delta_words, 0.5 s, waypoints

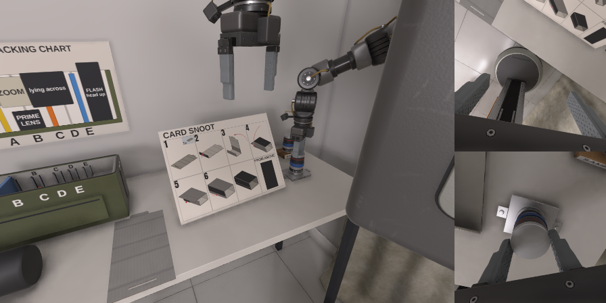R 283 385 783, -1 100 0, 60 0 80, 52. L 44 67 424, 0 100 0, 72 0 70, 110. Base. Camera 492, -1 43 90, 100 3 0

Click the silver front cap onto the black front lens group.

R right 0 tipaway 0 open 22 L near 1 B500500500
